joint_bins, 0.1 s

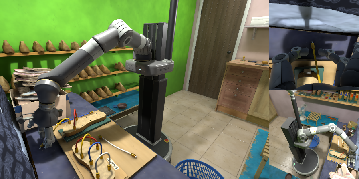R joints -30 74 -39 68 32 47 62, 787 68 30, 20 -11 -97, 2 -99 12, 27, tips 0 -28 158, 30 124 157, 0 22 160, -30 125 157. Torso joints 798. Base. Camera 861 732 498, -66 -66 -36, -71 70 3

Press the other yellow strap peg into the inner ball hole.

128 128 129 129 129 127 128 33 128 128 128 128 128 128 128 127 128 128 128 128 128 128 128 128
